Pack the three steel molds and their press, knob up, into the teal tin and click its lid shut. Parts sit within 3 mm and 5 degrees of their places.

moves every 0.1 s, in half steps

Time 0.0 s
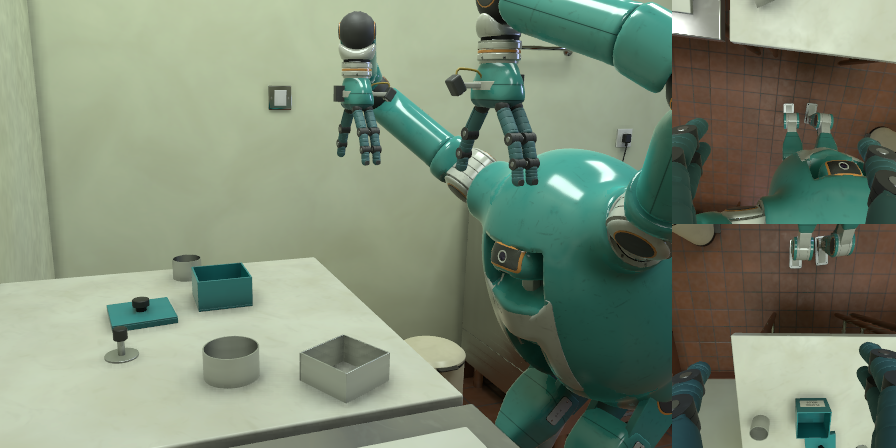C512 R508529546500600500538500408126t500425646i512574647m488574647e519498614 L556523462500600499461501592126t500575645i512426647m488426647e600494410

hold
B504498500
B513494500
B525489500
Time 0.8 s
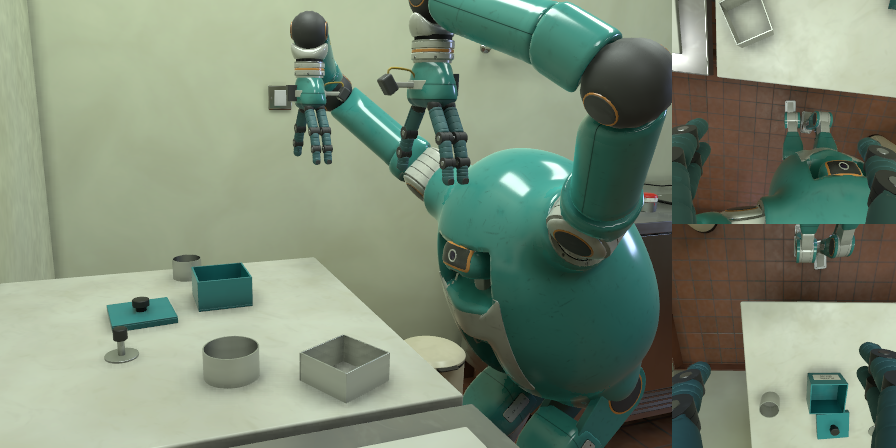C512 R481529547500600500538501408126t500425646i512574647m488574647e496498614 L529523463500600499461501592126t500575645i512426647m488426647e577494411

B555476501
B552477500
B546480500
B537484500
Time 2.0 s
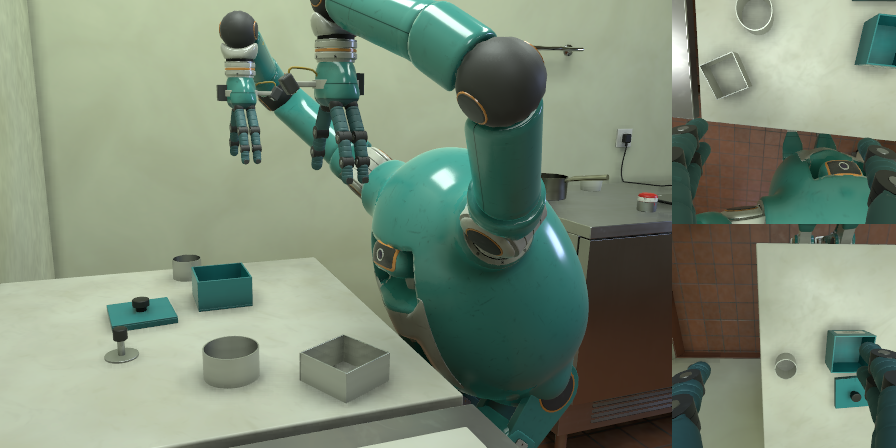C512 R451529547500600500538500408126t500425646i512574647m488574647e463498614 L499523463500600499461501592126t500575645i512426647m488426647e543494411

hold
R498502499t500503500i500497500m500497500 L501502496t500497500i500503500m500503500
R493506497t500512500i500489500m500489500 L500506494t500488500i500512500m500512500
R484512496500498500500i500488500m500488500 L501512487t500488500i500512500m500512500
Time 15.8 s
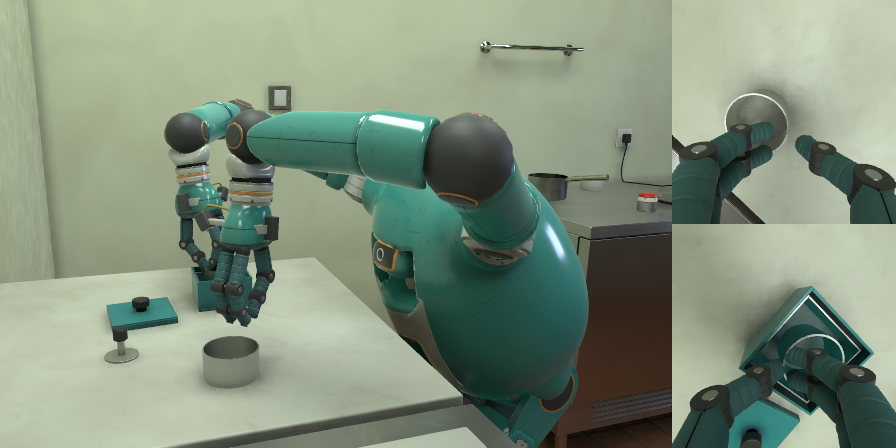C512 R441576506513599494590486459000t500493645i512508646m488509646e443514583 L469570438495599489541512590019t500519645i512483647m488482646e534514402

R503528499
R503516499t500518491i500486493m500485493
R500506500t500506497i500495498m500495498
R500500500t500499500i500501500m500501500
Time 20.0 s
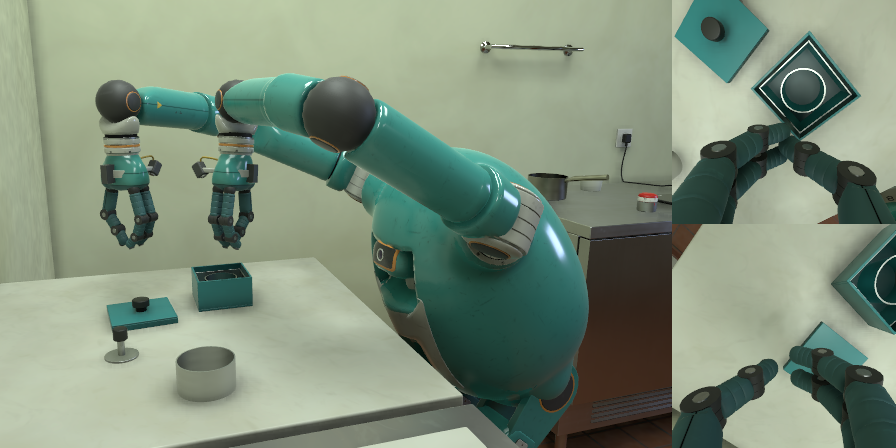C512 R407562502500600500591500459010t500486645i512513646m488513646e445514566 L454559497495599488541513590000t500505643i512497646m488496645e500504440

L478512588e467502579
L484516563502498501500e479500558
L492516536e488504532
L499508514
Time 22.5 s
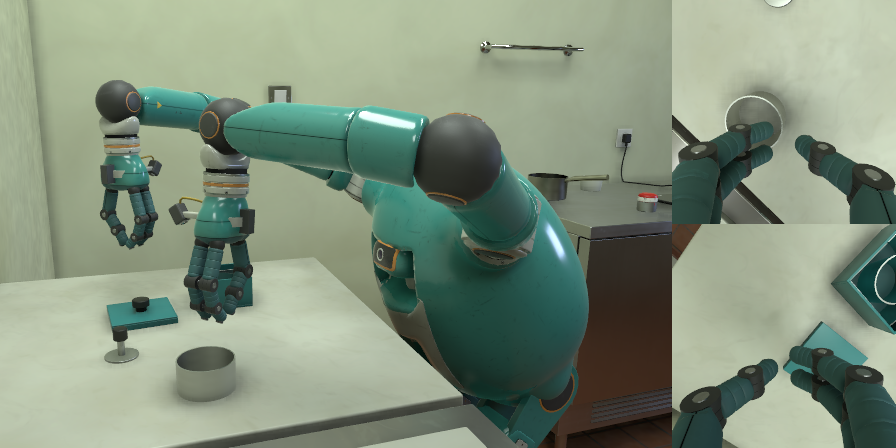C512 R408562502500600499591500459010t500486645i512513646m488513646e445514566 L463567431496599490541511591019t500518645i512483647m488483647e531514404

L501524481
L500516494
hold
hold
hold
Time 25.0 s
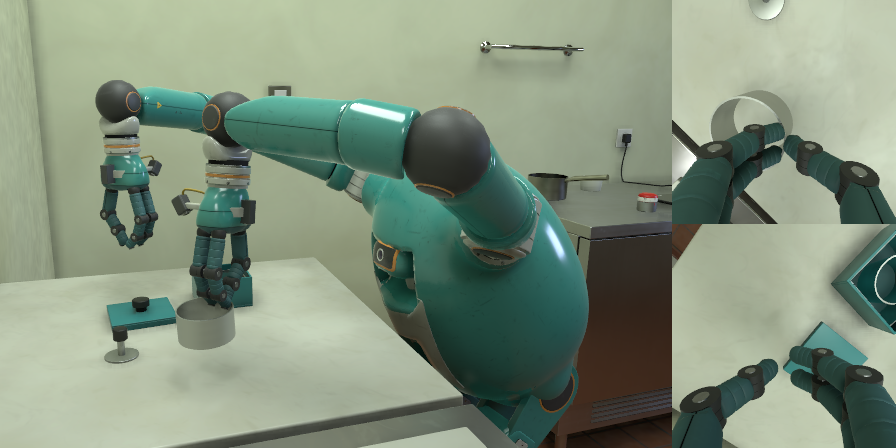C512 R408562502500600500591500459010t500486645i512513646m488513646e445514566 L462564437495599488541513590000t500508644i512494646m488492646e529513406

L489472573
L489478584
L488486592
L487492598e452480552
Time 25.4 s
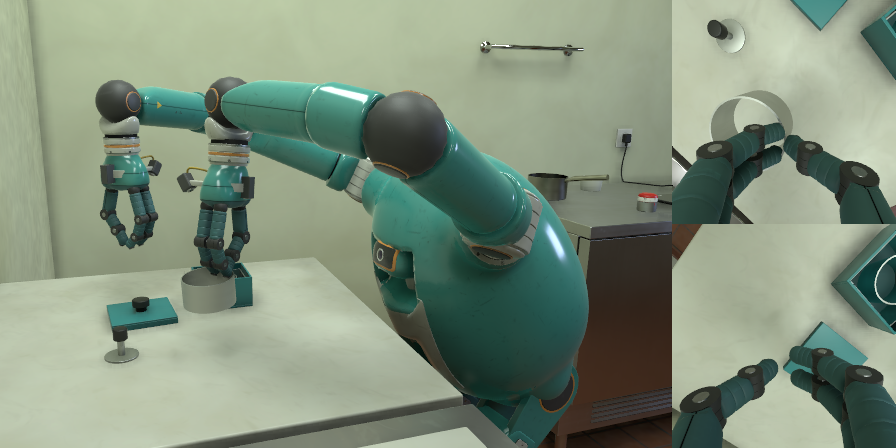C512 R408562502500600500591500459010t500486645i512513646m488513646e445514566 L459559458495599488541513590000t500508644i512494646m488493646e519509414

L488496601e451480558
L488498603502500501500e449484564
L485502604e450488566
L486502602e453490572
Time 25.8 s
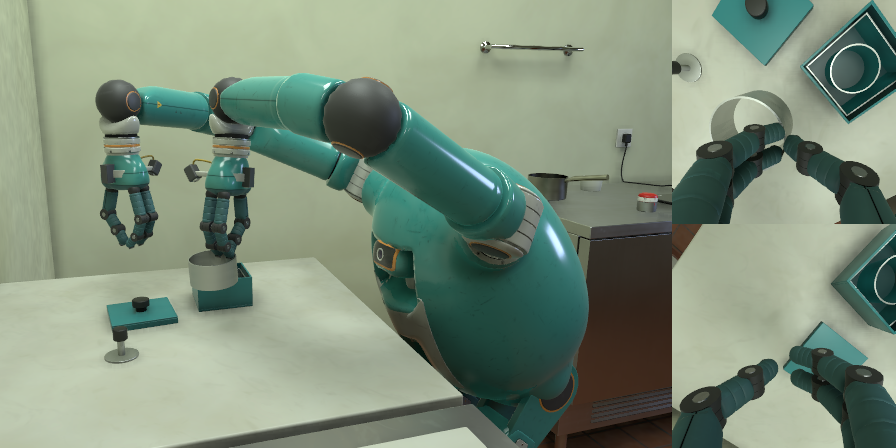C512 R407562502500600499591500459010t500486645i512513646m488513646e445513566 L455558480495599488541513590000t500508644i512494646m488493646e507505428

L488502603e455494577
L488504603e460496581
L488508596e465498579
L488512586
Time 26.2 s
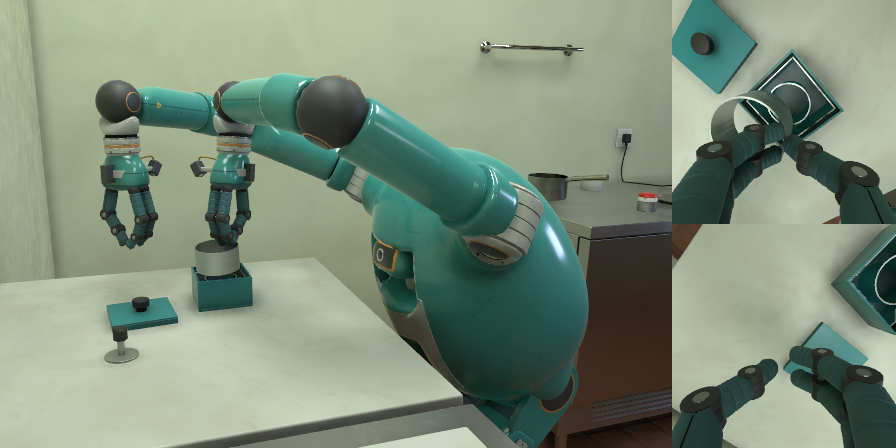C512 R407562502500600499591500459010t500486645i512513646m488513646e445514566 L452560502495599488541513590000t500508644i512494646m488493646e498504445

L491514561
L496514533501500498500
L499508513
hold
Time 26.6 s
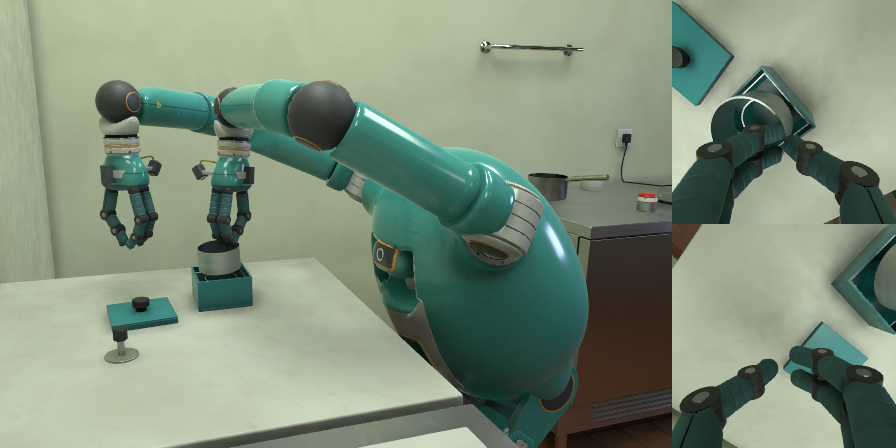C512 R407562502500600500591500459010t500486645i512513646m488513646e445514566 L451562509496599488541513590000t500508644i512494646m488493646e495506453

L500500500
hold
L500502500
L501512496499500502500
L502522494
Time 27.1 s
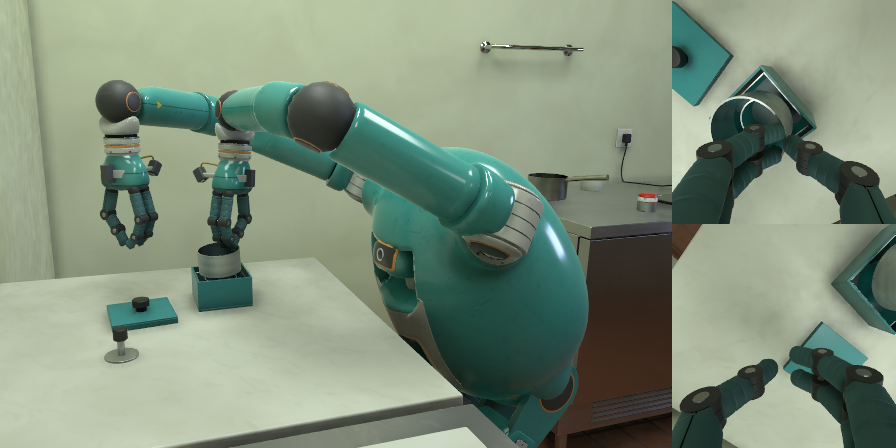C512 R407562502500600499591500459010t500486645i512513646m488513646e445514566 L451564509495599488541513590000t500508644i512494646m488493646e494506453

L501530496
L503538499
L501538498
L501532498
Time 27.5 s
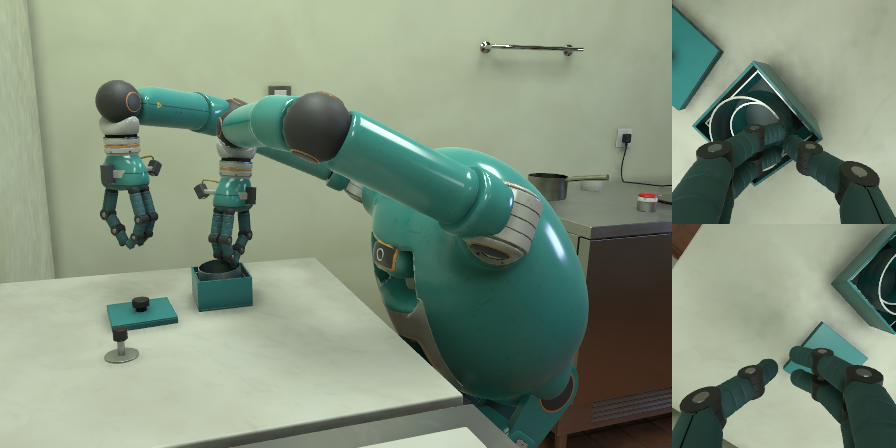C512 R407562502500600499591500459010t500486645i512513646m488513646e445514566 L451572508495599488541513590000t500508644i512494646m488493646e493509451

L500522500
L500514500t500483491i500513494m500515492
L500508500t500494497i500505498m500505498
L500502500t500501500i500499500m500499500
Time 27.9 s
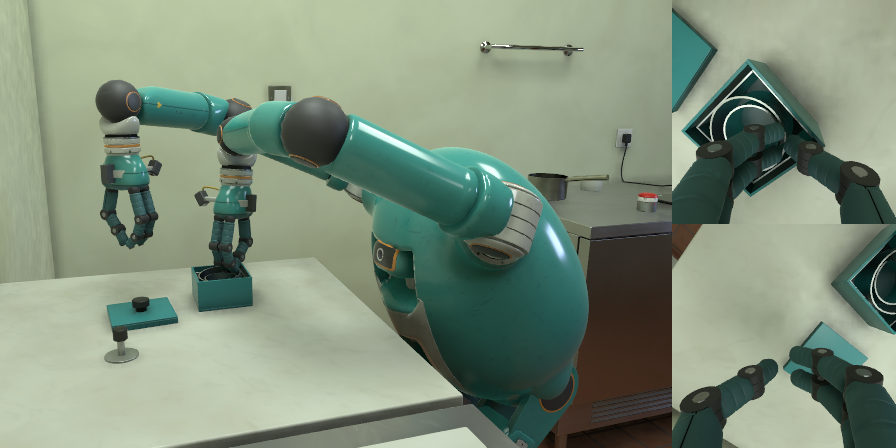C512 R408562502500600499591500459010t500486645i512513646m488513646e445514566 L451575508494599488541513590000t500509644i512494646m488492646e492511451

Lt500502500i500498500m500498500
Lt500503500i500497500m500497500
Li500497500m500497500
Li500497500m500497500
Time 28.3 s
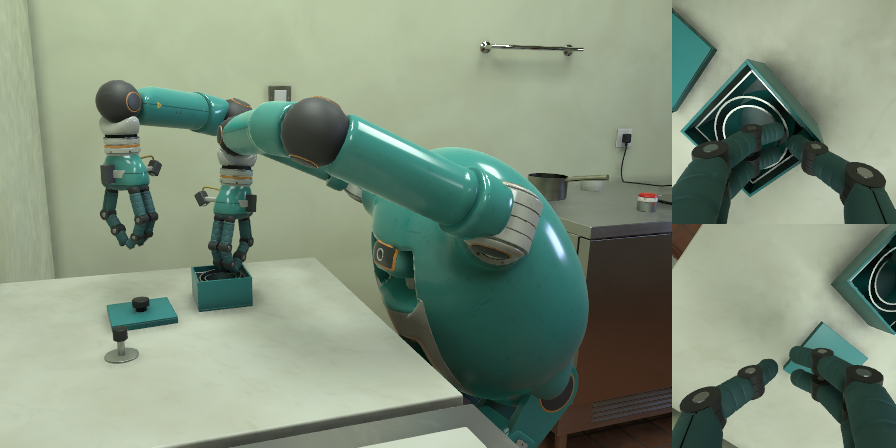C512 R408562502500600499591500459010t500486645i512513646m488513646e445514566 L451575508494599488541513590004t500512645i512492646m488490646e492511451

hold
Lt500499499i500498500m500497500
Lt500499500m500498501
Li500498501m500498501
L500498500
Li500500501
hold
Lt500501500i500499500
Lt500502501
hold
R499500502 L500498500t500505501i500495500m500497500
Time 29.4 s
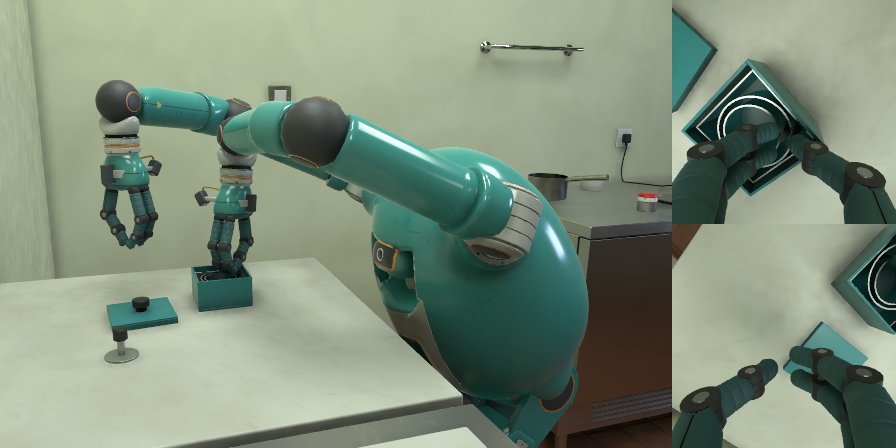C512 R407562502500600499591500459010t500486645i512513646m488513646e445514566 L451575508495599488541513590008t500513645i512488647m488487647e492511451

R496500509 L500488500t500512500i500489500m500490500
R490500520 L499478497t500512500m500490500
R483500538 L494474487t500510500
R479502554 L488476471t500505500e510488485
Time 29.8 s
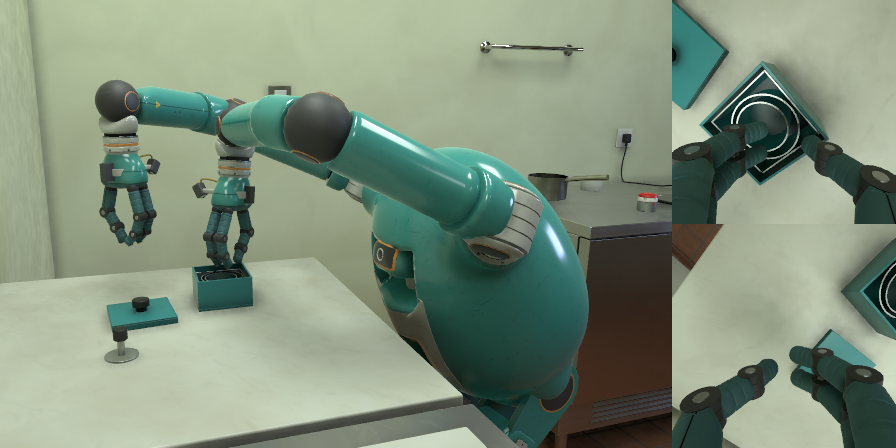C512 R405562508500600499591500459010t500486645i512513646m488513646e444514569 L451570506494599488541513590030t500525645i512478647m488477647e493509450

R473502563 L475482447t500501500i500498500e512496470
R475500559 L465488424503500499500t500499500i500499500e515506452
R481500544 L461494412505500498500e514512448
R490500526 L458496409505500498500e515514450
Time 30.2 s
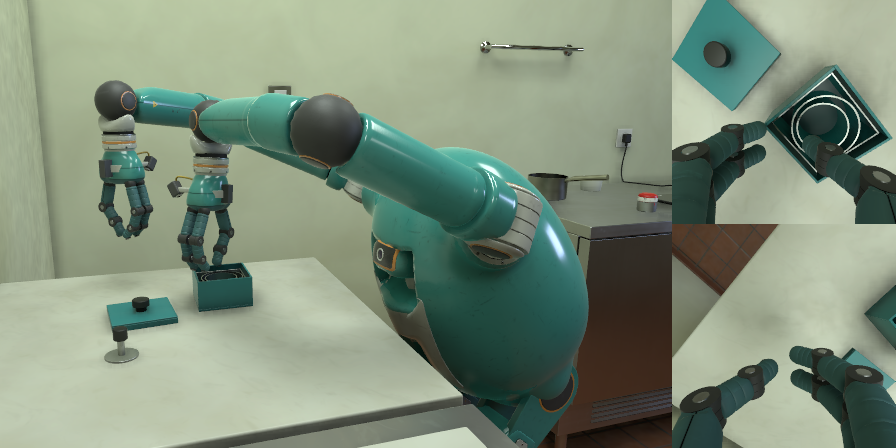C512 R400562519500600499591499459010t500486645i512513646m488513646e443514579 L443567489496599491541510591031t500525645i512477647m488476647e496510441

R496502511 L459498407505500498500
R499500504 L459500407
L459500407503500499500
L458502409505500498500
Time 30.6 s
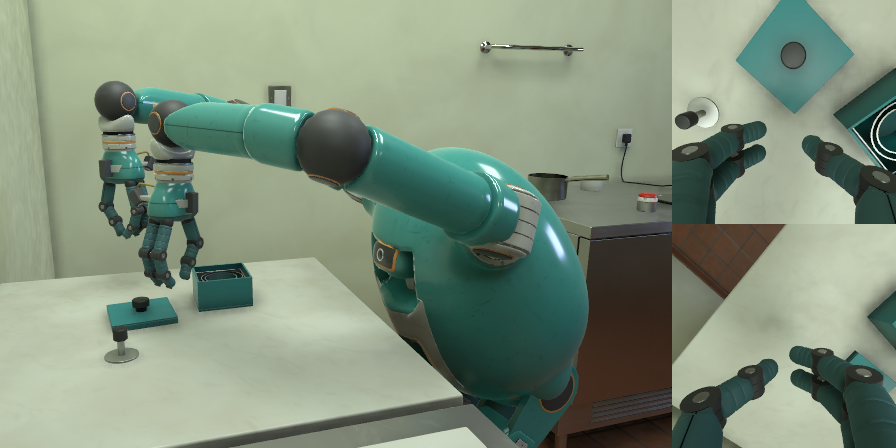C512 R400562520500600500591500459010t500486645i512513646m488513646e443514580 L436567471497600494541507591031t500525645i512477647m488476647e499514433

L458502409505500498500
L460504409503500497500
L463504414503500499500
L465506424
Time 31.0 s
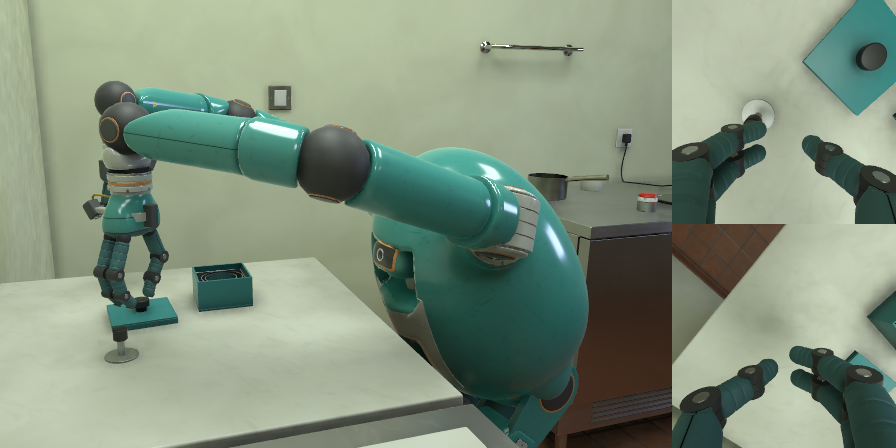C512 R400562520500600500591500459010t500486645i512513646m488513646e443514580 L427568449500600498541502591031t500525645i512477647m488476647e498519430

L474508445500500500500
L485508466
L494504487
L499502497
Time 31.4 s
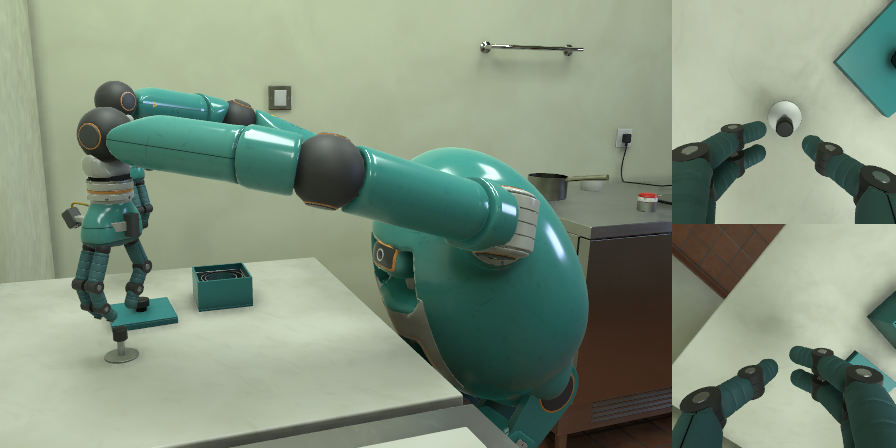C512 R400562520500600500591500459010t500486645i512513646m488513646e443514580 L424569443500600498541501591031t500525645i512477647m488476647e497521430

hold
hold
L501508503
L503518503
L501528503
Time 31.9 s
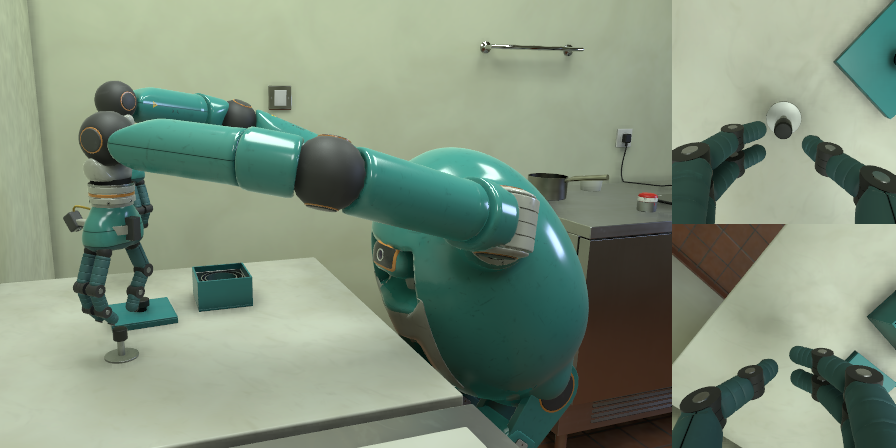C512 R400562520500600500591500459010t500486645i512513646m488513646e443514580 L424570443500600498541502591031t500525645i512477647m488476647e497522430

L499534502t500496500i500505500m500505500
L500528500t500495500
L500520500t500495500i500505500m500505500
L500510500t500495500i500505500m500505500
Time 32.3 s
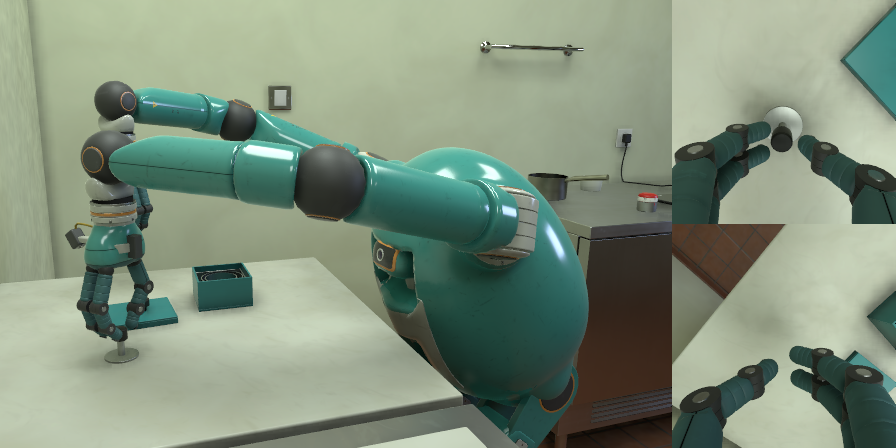C512 R400562520500600500591500459010t500486645i512513646m488513646e443514580 L424577444500600498541502591022t500520645i512481647m488481647e497525428

Lt500495500i500505500m500505500
Lt500495500i500505500m500505500
Lt500495500i500506500m500505500
Lt500498500i500506500m500506500
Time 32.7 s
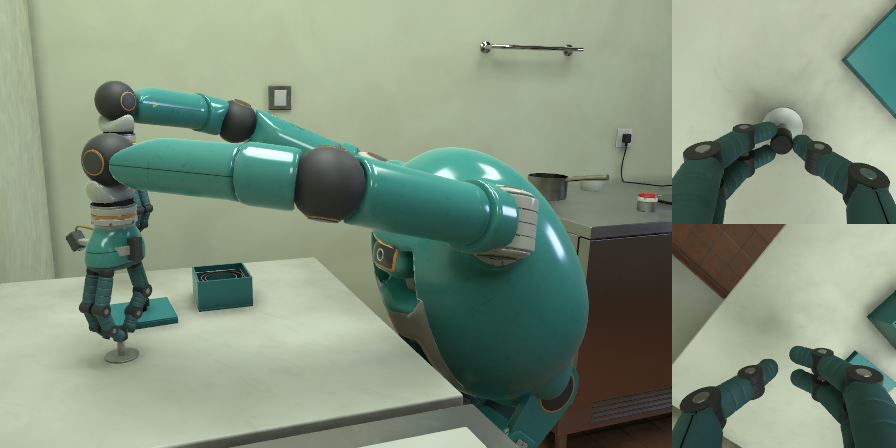C512 R400562520500600500591500459010t500486645i512513646m488513646e443514580 L424578444500600498541502591012t500515646i512486647m488486647e497525428

Lt500498499i500502499m500502499
Lt500494497i500504498m500504498
Lt500489496i500506497m500506497
Lt500488495i500508496m500507497
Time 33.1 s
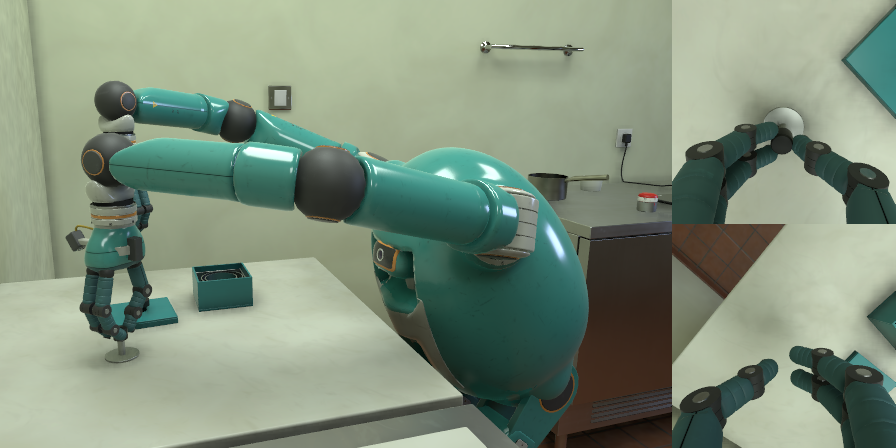C512 R400562520500600500591500459010t500486645i512513646m488513646e443514580 L424578444500600498541502591010t500514645i512487647m488487647e497525428

L500498500i500509496m500508497
L500490500
L500480500t500490496
L502460501
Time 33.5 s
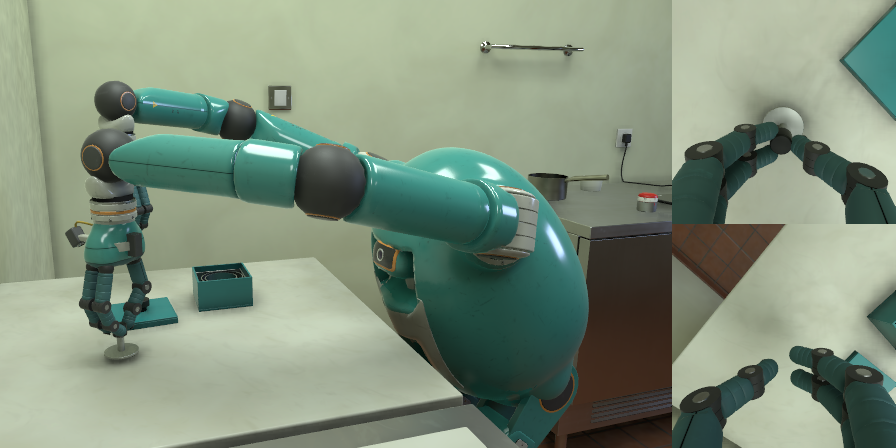C512 R400562520500600500591500459010t500486645i512513646m488513646e443514580 L424576443500600498541502591009t500514645i512487647m488488646e497524429

L502442505
L506440517e502466518
L513448533e506468513
L522464554e508472507
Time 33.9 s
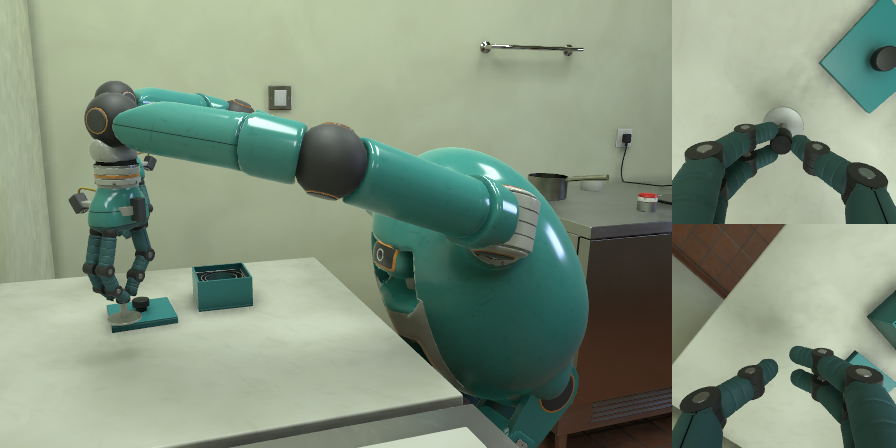C512 R400562520500600500591500459010t500486645i512513646m488513646e443514580 L426563447500600498541502591009t500514645i512487647m488488646e498518431

L531480570
L536492583
L540496595500498500500
L542500600
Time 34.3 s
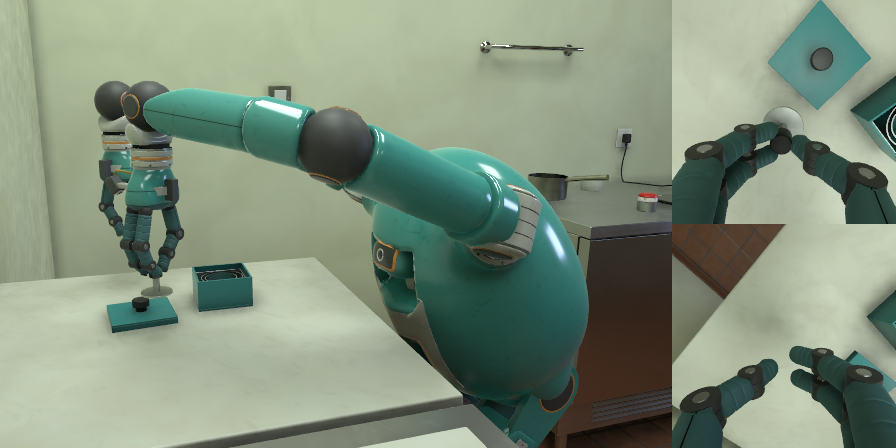C512 R400562520500600500591500459010t500486645i512513646m488513646e443514579 L433561465499600497541503591009t500514645i512487646m488488646e499513433

L542498600
L541498598
L542500596
L541502593e492482538
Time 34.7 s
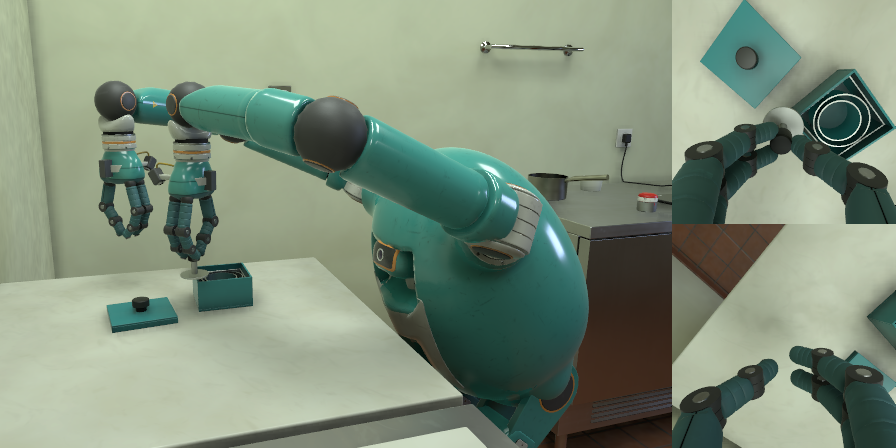C512 R400562520500600500591500459010t500486645i512513646m488513646e443514579 L442561487499600497541503591009t500514645i512487646m488488646e498510439

L536504585
L525506561
L515510534
L506508513
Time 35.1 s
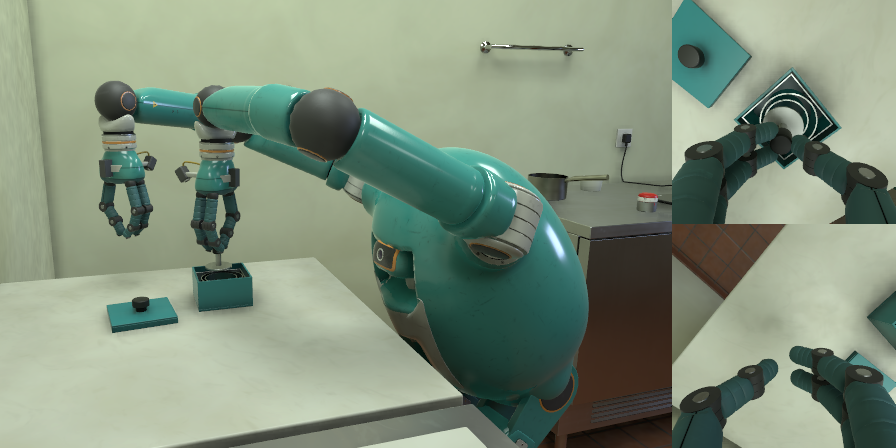C512 R400562520500600500591500459010t500486645i512513646m488513646e443514579 L448562501499600497540503591009t500514645i512487646m488488646e496508445

hold
L500500500
hold
L500502500
L501512498501502503500
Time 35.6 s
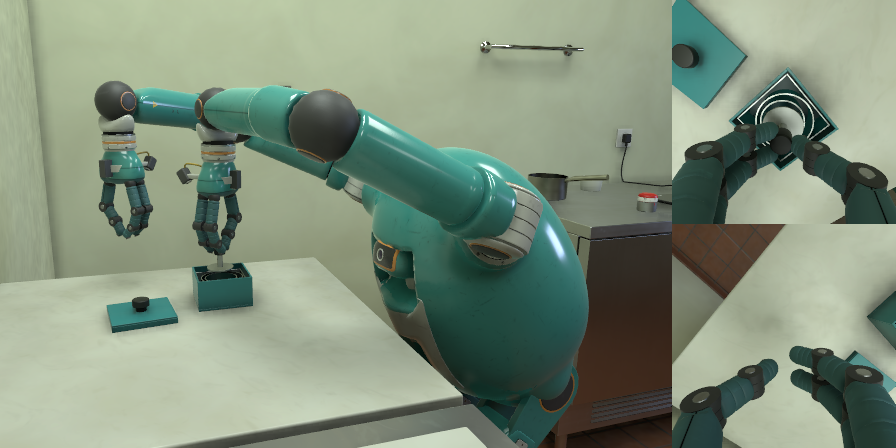C512 R400562520500600500591500459010t500486645i512513646m488513646e443514580 L448563502499600497541503591009t500514645i512487646m488488646e496508445

L503522497
L503532497
L502540501502500501500
L501540503
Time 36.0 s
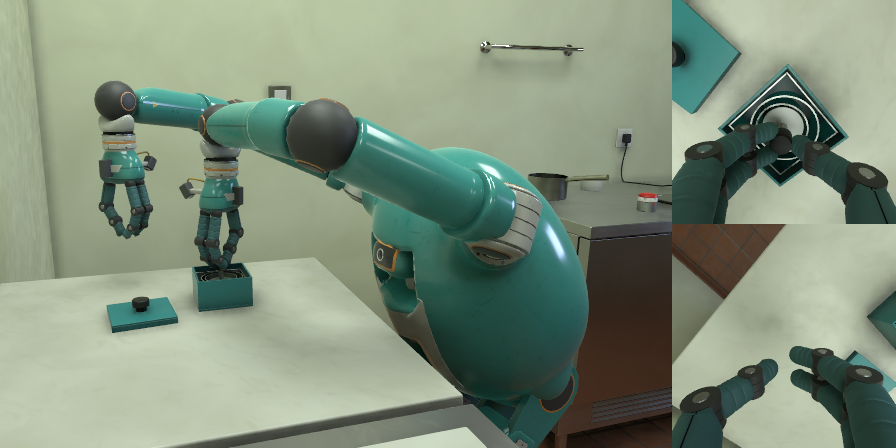C512 R400562520500600500591500459010t500486645i512513646m488513646e443514580 L448571501498600498541503591009t500514645i512487646m488488646e495511443

L501534503
L503524503
L501516503t500492497i500507498m500506498
Lt500497499i500502499m500502499
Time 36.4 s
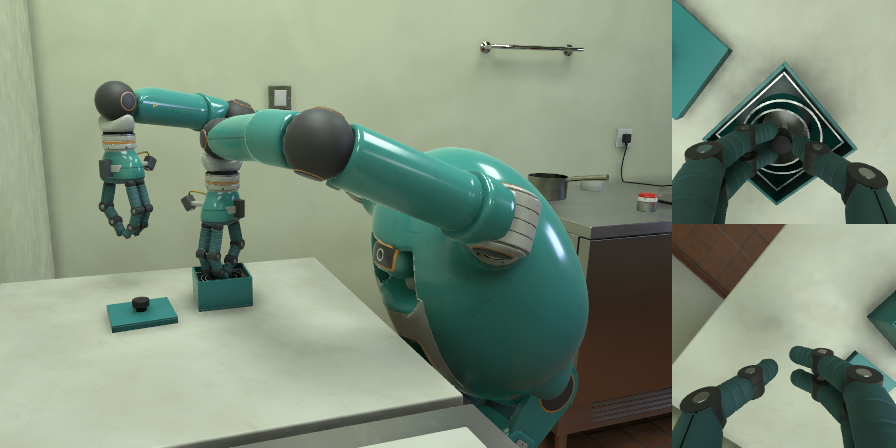C512 R400562520500600500591500459010t500486645i512513646m488513646e443514580 L449576502497600498541503591010t500514645i512487647m488487646e494514442

Lt500501500i500499500m500499500
Lt500502500i500498500m500498500
L500498500t500503500i500497500m500497500
hold
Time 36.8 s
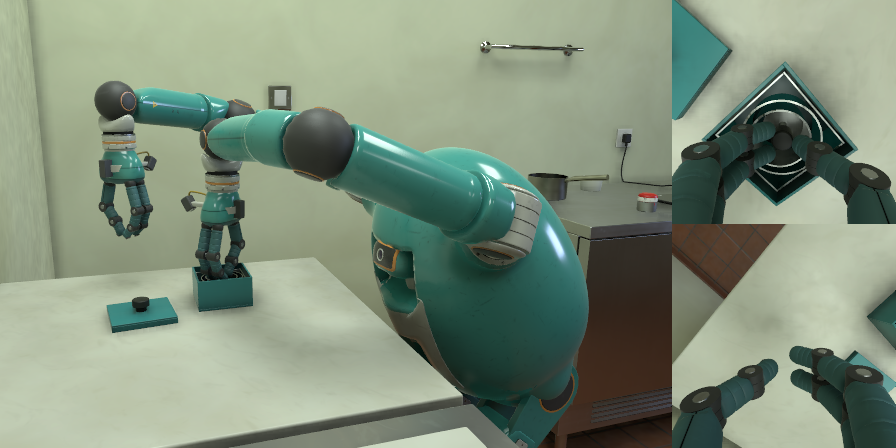C512 R400562520500600500591500459010t500486645i512513646m488513646e443514580 L449576502497600498541503591015t500516645i512484647m488485647e494514442

Lt500502500
Lt500502500
hold
hold
L500498500
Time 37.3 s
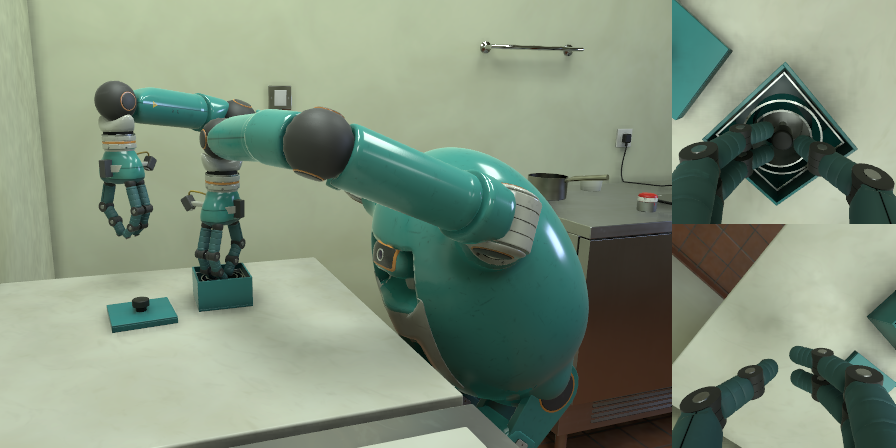C512 R400562520500600500591500459010t500486645i512513646m488513646e443514580 L448575502497600498541503591017t500517645i512483647m488484647e494514442

hold
L500496500t500501500
hold
hold
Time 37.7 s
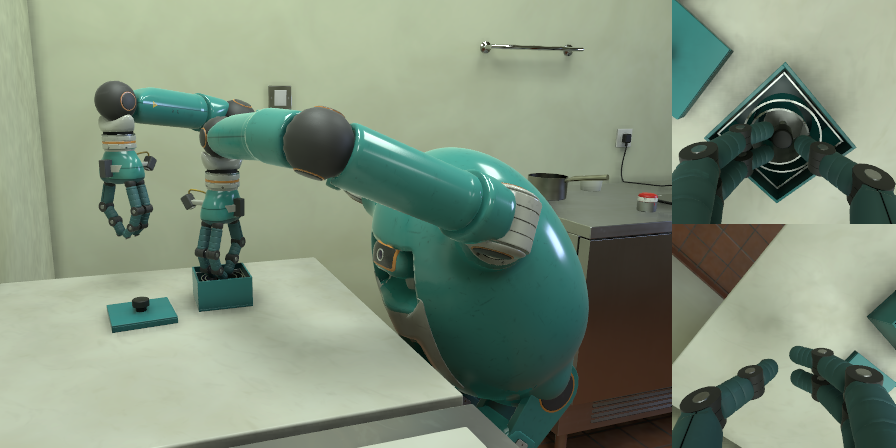C512 R400562520500600500591500459010t500486645i512513646m488513646e443514580 L449575502497600498541503591018t500518645i512483647m488484647e494514442

hold
L500490500t500509501i500492500m500491500
L498478499t500513501i500488500m500487500
L488470491t500510500m500489500
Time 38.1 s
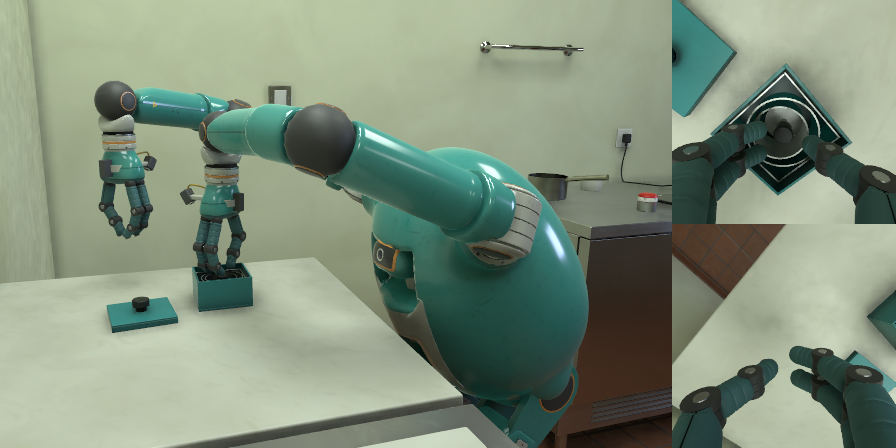C512 R400562520500600500591500459010t500486645i512513646m488513646e443514580 L448572502498600498541503591035t500527646i512475647m488475647e494513443

L473472481e504486506
L451480466500496500500e499494508
L432488454501494498500e489512511
L422498446501492498500
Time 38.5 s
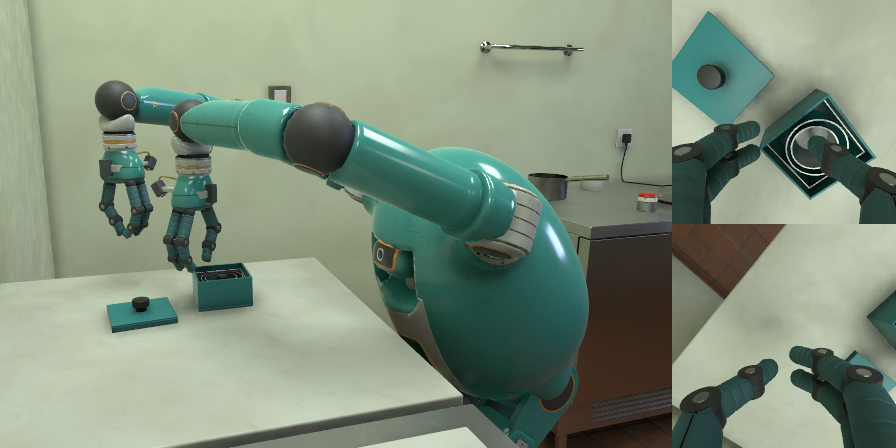C512 R400562520500600500591500459010t500486645i512513646m488513646e443514580 L437567493499600499538501592041t500530645i512471647m488471647e494513444

L419502445501492498500
L424504447501492498500
L432506454500494500500
L451510466498496499500
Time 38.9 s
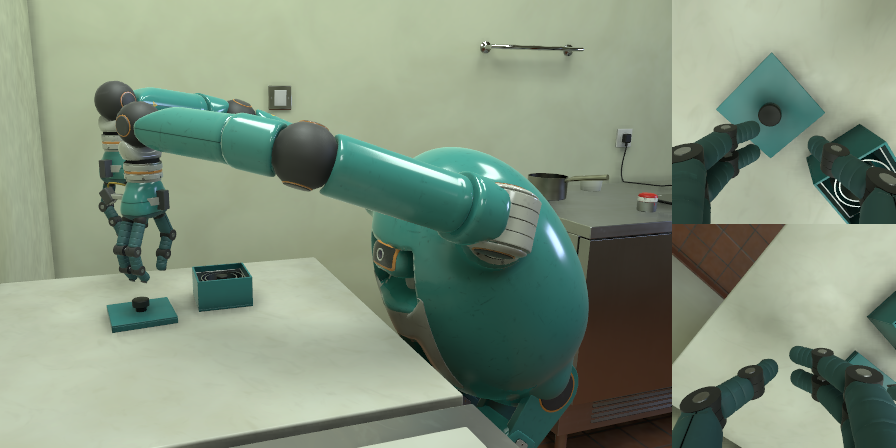C512 R400562520500600500591500459010t500486645i512513646m488513646e443514580 L421568482501600500534500594042t500530645i512471647m488471647e489519451

L471510480
L486506492499498502500
hold
hold
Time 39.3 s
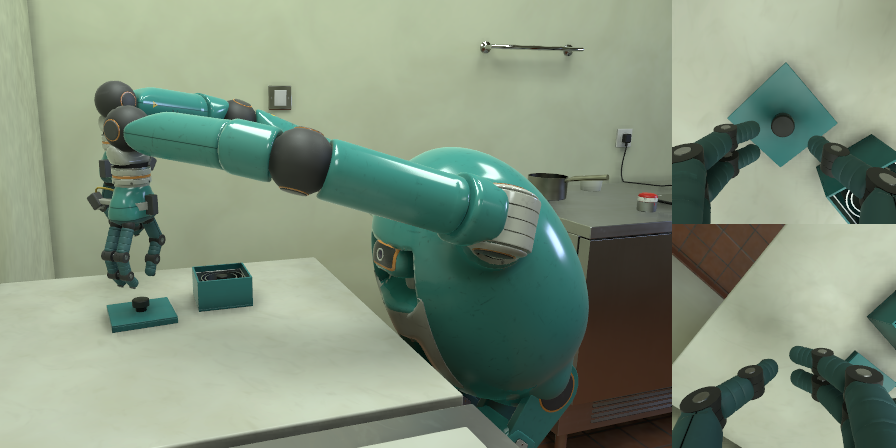C512 R400562520500600500591500459010t500486645i512513646m488513646e443514580 L419570480501600500533500595042t500530645i512471647m488471647e487521454

hold
L502512501
L502526501
L502538501
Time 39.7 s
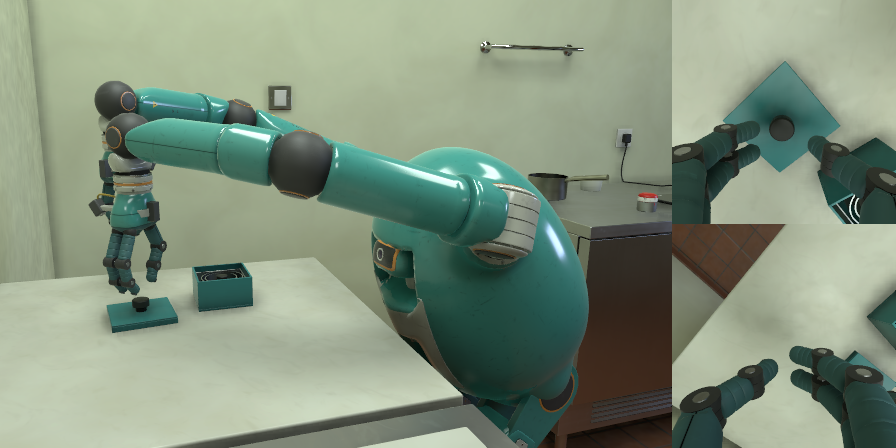C512 R400562520500600500591500459010t500486645i512513646m488513646e443514580 L419572481500600499533500595042t500530645i512471647m488471647e487522453

L502544501t500496501i500505500m500504500
L500538500i500506500m500505500
L500528500t500495500i500506500m500505500
L500514500t500494500i500506500m500505500
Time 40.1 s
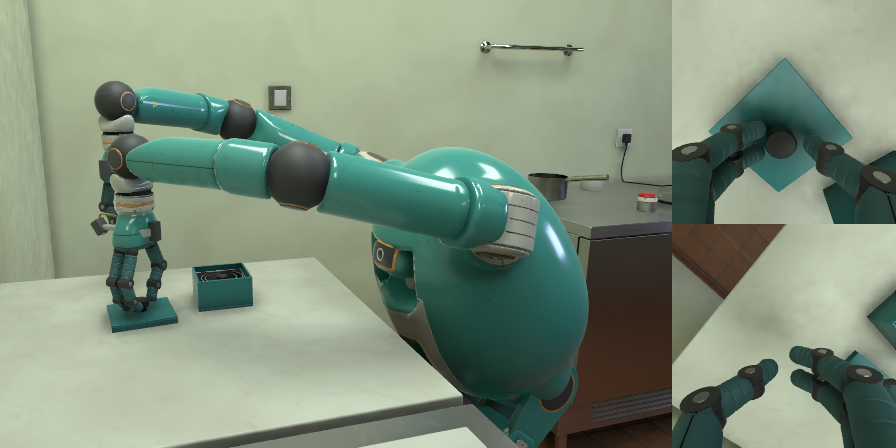C512 R400562520500600500591500459010t500486645i512513646m488513646e443514580 L419581481500600499533501595032t500525646i512477647m488476647e487526451

L500504500t500494500i500506500m500505500
Lt500494500i500506500m500505500
Lt500494500i500506500m500505500
Lt500494500i500503500m500505500
Lt500500499i500501499m500505500
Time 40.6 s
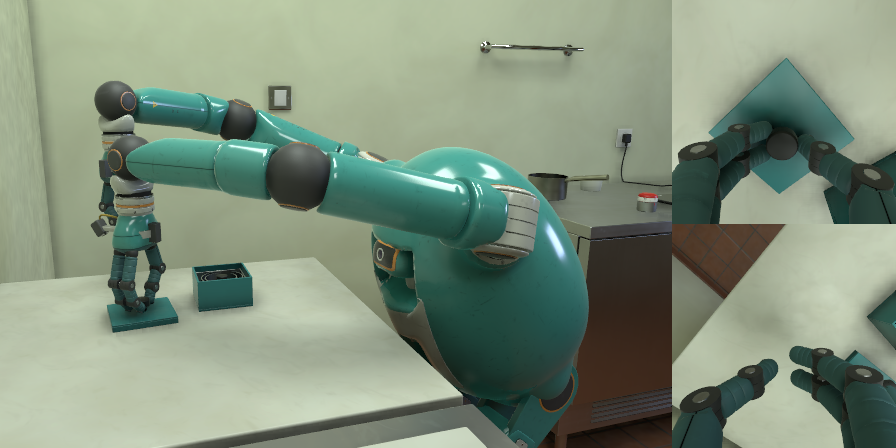C512 R400562520500600500591500459010t500486645i512513646m488513646e443514580 L419581481500600499533501595020t500519647i512481648m488482647e487526450

Lt500493497i500507497m500504498
Lt500483492i500515494m500512495
Lt500479491i500516494m500513494
Lm500513495
L500492500
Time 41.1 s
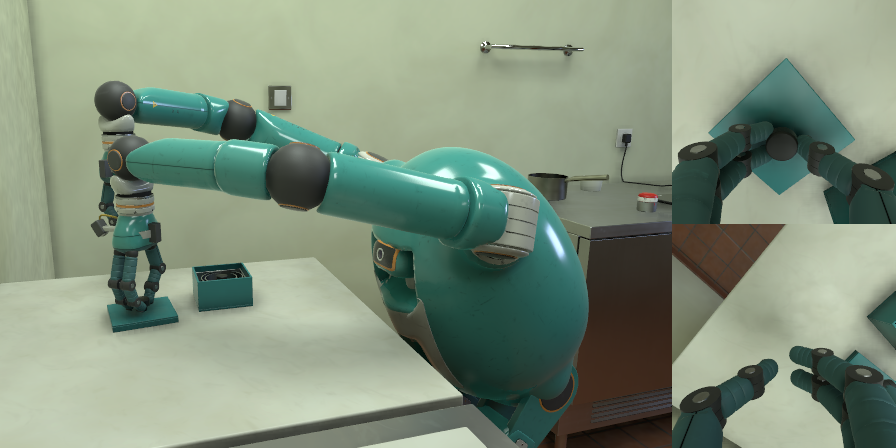C512 R400562520500600500591500459010t500486645i512513646m488513646e443514580 L419581481500600499533501595018t500518645i512483646m488483646e487526450

L500480500
L500456500500502500500
L502436501
L510432506500504500500
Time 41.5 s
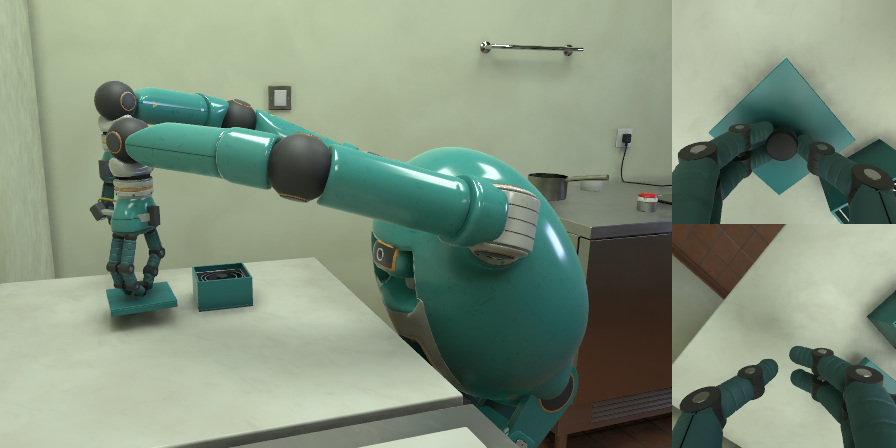C512 R400562520500600500591500459010t500486645i512513646m488513646e443514580 L419572481500600500533500594018t500518645i512483646m488483646e488522452

L523442513500504500500t500479490i500517493m500515494
L546464526500506500500t500476489i500519493m500517493
L568484540500506500500t500474487i500521491m500519492e527466459
L585494546500508500500e527466459
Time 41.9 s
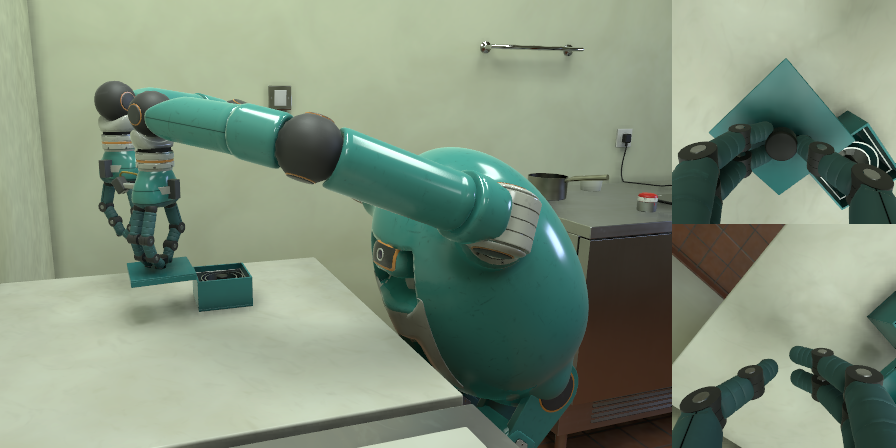C512 R400562520500600500591499459010t500486645i512513646m488513646e443514580 L429564487500600499537501593017t500517645i512483646m488483646e492515448

L592496551500508500500
L589498552500506500500
L581502545501504498500
L558508533501504498500
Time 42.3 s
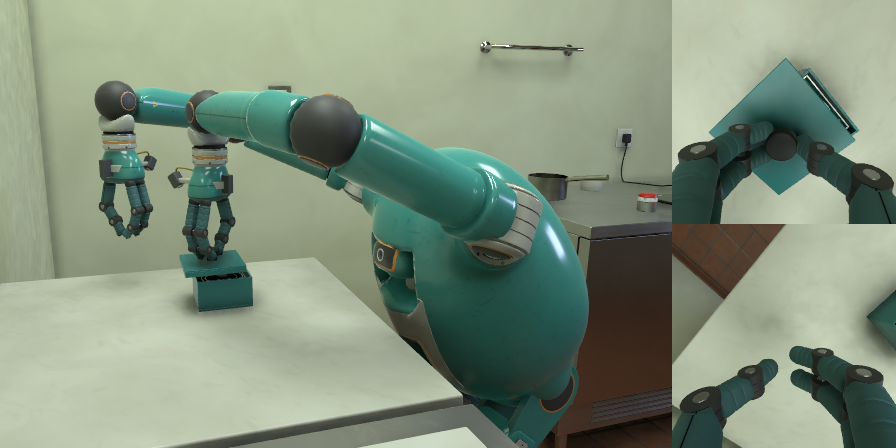C512 R400562520500600499591499459010t500486645i512513646m488513646e443514580 L448564497499600499542501591017t500517645i512483646m488483646e497510441

L531512519
L513508510
L504502501
hold
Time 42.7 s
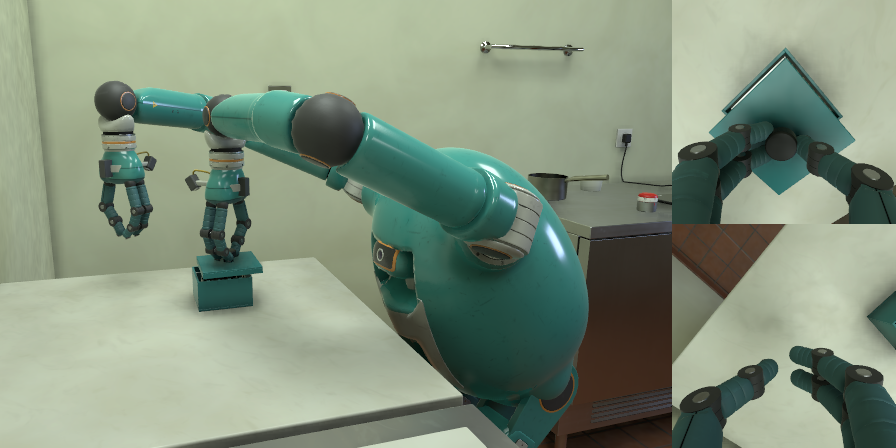C512 R400562520500600500591499459010t500486645i512513646m488513646e443514580 L452566500500600499543501590017t500517645i512483646m488483646e497510441

hold
L497504501503500508500
L494508504505498515500
L494510504508498514500
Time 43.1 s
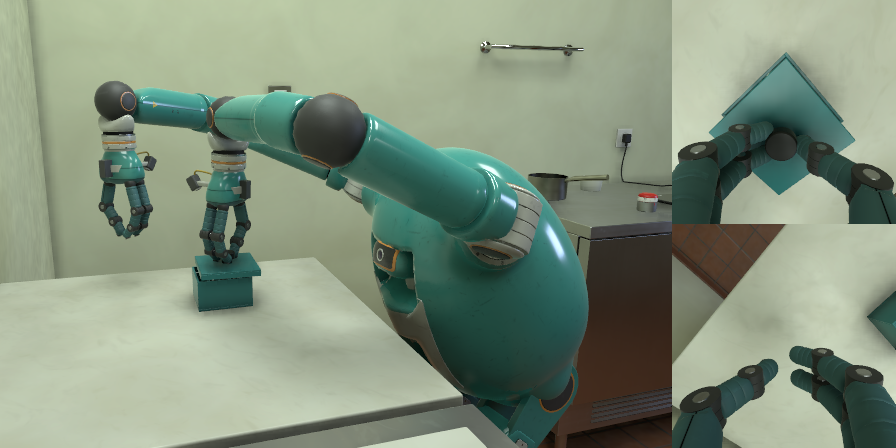C512 R400562520500600500591499459010t500486645i512513646m488513646e443514580 L451566500496600500542502591017t500517645i512483646m488483646e498510439

L492508503506500511500
L490506505
L487502506e496496511
L490504505498500495500
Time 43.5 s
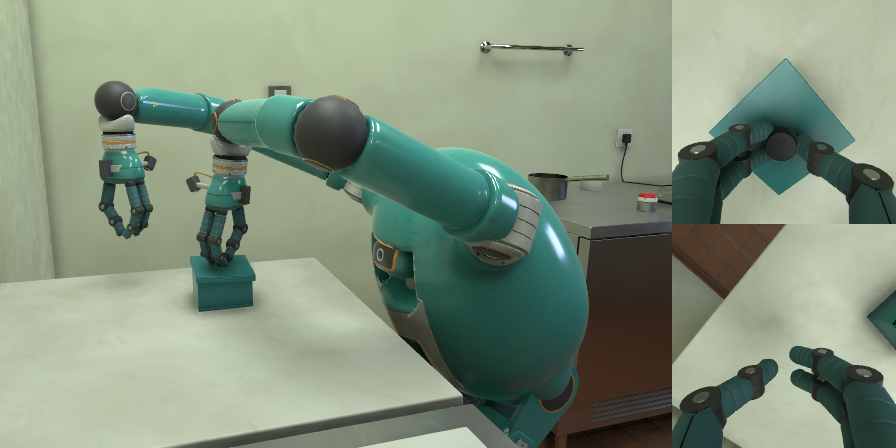C512 R400562520500600500591500459010t500486645i512513646m488513646e443514580 L449568501489599503542502591017t500517645i512483646m488483646e498510438

L494504504495500491500
L497508503495500490500
L497508501495500490500
L500508500497500492500
